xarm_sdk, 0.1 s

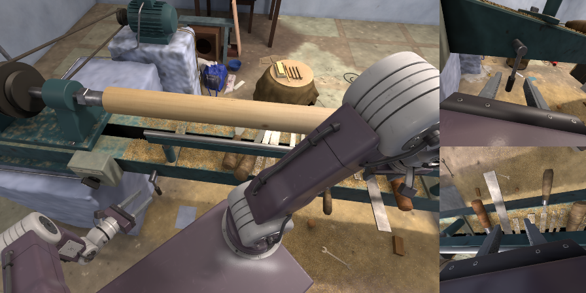R -52 -588 996, 0 -32 -95, 69 69 -23, 50. L 445 5 728, 35 -89 -30, -92 -38 4, 50. Camera -4 -45 1574, 45 -34 -83, -60 -80 0
right.set_servo_cartesian([-52.1, -587.7, 996.4, -166.4, 12.7, 138.2])
right.set_gripper_position(386)
left.set_servo_cartesian([445.0, 5.0, 727.8, 172.2, -72.2, -60.2])
left.set_gripper_position(388)

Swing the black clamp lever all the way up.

right.set_servo_cartesian([-44.3, -595.5, 996.5, -165.9, 12.8, 138.3])
left.set_servo_cartesian([451.9, -11.6, 677.7, 177.9, -70.2, -63.2])
